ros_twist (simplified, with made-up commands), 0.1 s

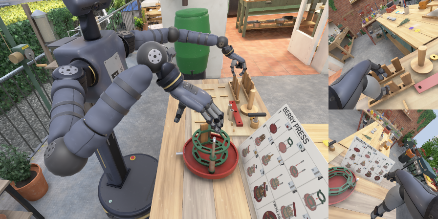R 538 -289 387, 0 0 -100, 100 0 0, 96, tips 15 -12 123, 21 106 124, 4 106 125, -13 107 122, -28 104 102. L 684 459 171, 3 -17 -98, -98 -18 0, 24, tips 15 -27 124, 24 -66 125, 7 -66 125, -10 -41 66, -21 -39 60. Base. Camera 598 -703 745, -28 75 -59, 95 28 -10

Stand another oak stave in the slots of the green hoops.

right_twist: {linear: {x: 0.000, y: 0.000, z: 0.000}, angular: {x: 0.00, y: 0.00, z: 0.00}}
right_gripper: {position: 0.096}
right_thumb: {thumb_x: 0.000, thumb_y: 0.000, thumb_z: 0.000}
right_index: {index_x: 0.000, index_y: 0.000, index_z: 0.000}
right_middle: {middle_x: 0.000, middle_y: 0.000, middle_z: 0.000}
right_ring: {ring_x: 0.000, ring_y: 0.000, ring_z: 0.000}
right_little: {little_x: 0.000, little_y: 0.000, little_z: 0.000}
left_twist: {linear: {x: -0.004, y: -0.002, z: -0.027}, angular: {x: 0.00, y: 0.00, z: 0.00}}
left_gripper: {position: 0.024}
left_thumb: {thumb_x: 0.000, thumb_y: 0.000, thumb_z: 0.000}
left_index: {index_x: 0.000, index_y: 0.000, index_z: 0.000}
left_middle: {middle_x: 0.000, middle_y: 0.000, middle_z: 0.000}
left_ring: {ring_x: 0.000, ring_y: 0.000, ring_z: 0.000}
left_little: {little_x: 0.000, little_y: 0.000, little_z: 0.000}
cmd_vel: {linear: {x: 0.000, y: 0.000}, angular: {z: 0.00}}
